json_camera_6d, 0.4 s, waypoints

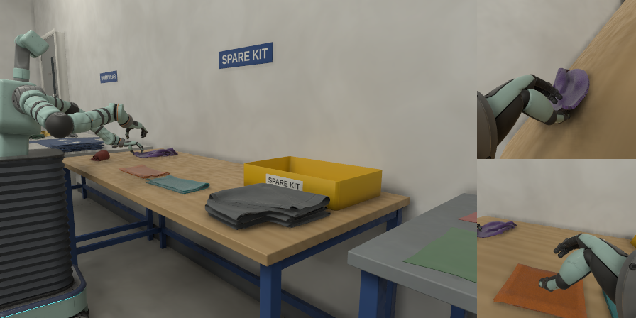R -501 -111 1682, -27 66 70, 86 -16 49, 55, tips 12 6 104, 18 73 105, 3 74 105. L -655 -37 2288, 51 82 27, -82 55 -13, 25, tips 14 -21 105, 18 -58 106, 4 -59 105. Base. Camera 349, 0 -99 -16
{"right": {"position": [-0.501, -0.111, 1.682], "rotation": [-0.436, -0.733, 0.522, 0.857, -0.161, 0.489], "gripper": 0.055, "thumb": [0.012, 0.006, 0.104], "index": [0.018, 0.073, 0.105], "middle": [0.003, 0.074, 0.105]}, "left": {"position": [-0.655, -0.037, 2.288], "rotation": [0.253, 0.153, -0.955, -0.824, 0.551, -0.130], "gripper": 0.025, "thumb": [0.014, -0.021, 0.105], "index": [0.018, -0.058, 0.106], "middle": [0.004, -0.059, 0.105]}, "base": [0.000, 0.000, 0.000]}

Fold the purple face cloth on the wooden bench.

{"right": {"position": [-0.501, -0.111, 1.683], "rotation": [-0.436, -0.733, 0.523, 0.857, -0.161, 0.489], "gripper": 0.056, "thumb": [0.012, 0.006, 0.104], "index": [0.018, 0.073, 0.105], "middle": [0.004, 0.073, 0.105]}, "left": {"position": [-0.658, -0.034, 2.289], "rotation": [0.253, 0.157, -0.955, -0.844, 0.519, -0.138], "gripper": 0.012, "thumb": [0.013, -0.026, 0.104], "index": [0.018, -0.048, 0.106], "middle": [0.004, -0.050, 0.105]}, "base": [0.000, 0.000, -0.001]}
